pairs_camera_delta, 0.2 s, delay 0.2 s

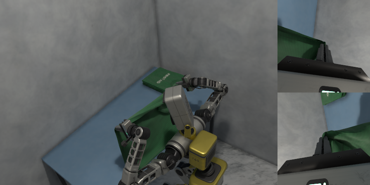R 286 -63 1806, -65 3 76, 43 84 33, 3. L -118 202 1405, -67 -1 75, -40 -84 -36, 3. Base. Camera 1404, -13 -78 -61

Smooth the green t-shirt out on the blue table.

R: position x=-15 y=+12 z=+31 rotation rx=-2.3 ry=+2.0 rz=-2.1 grip=-3 | L: position x=-23 y=+14 z=+38 rotation rx=-1.4 ry=+1.4 rz=-1.5 grip=-3 | base forward=+0 left=+0 turn_left=+0.0
